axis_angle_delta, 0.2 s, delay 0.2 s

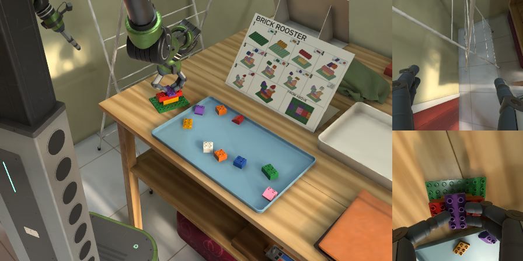R 471 -150 52, 0 0 -100, 78 -63 0, 21, tips 0 -19 128, 12 19 131, -12 19 131. L 487 281 194, 66 10 -74, -42 -78 -47, 126, tips 0 75 145, 12 -74 147, -12 -74 147. Base. Camera -657 -661 951, 71 25 -66, 36 -93 4

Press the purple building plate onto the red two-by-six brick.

right position: 0.0 0.0 -0.8; rotation: -1.00 -0.08 -0.01 0.5; gripper: 0.6; thumb: 0.0 0.7 -0.3; index: 0.0 -0.5 -0.2; middle: 0.0 -0.6 -0.2
left position: 0.0 0.0 0.0
base: 0.0 0.0 0.0
